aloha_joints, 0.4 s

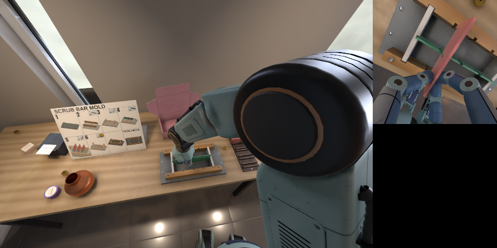R joints -39 24 118 -15 29 123, 338 275 126, 8 1 -100, 32 -95 2, 2, tips 0 -11 147, 6 5 146, -6 5 145. Torso joints 280. Base. Head 8 50. Camera 49 221 746, 64 9 -77, 14 -99 0
[-0.681, 0.427, 2.051, -0.257, 0.508, 2.142, 0.01, 0.000, -0.011, 0.147, 0.006, 0.005, 0.146, -0.006, 0.005, 0.145, 0.280, 0.000, 0.000, 0.000, 0.141, 0.871]

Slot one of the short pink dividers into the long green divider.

[-0.652, 0.423, 2.105, -0.181, 0.391, 2.087, 0.00, 0.000, -0.004, 0.144, 0.001, 0.000, 0.143, -0.002, 0.000, 0.143, 0.280, 0.000, 0.000, 0.000, 0.141, 0.871]
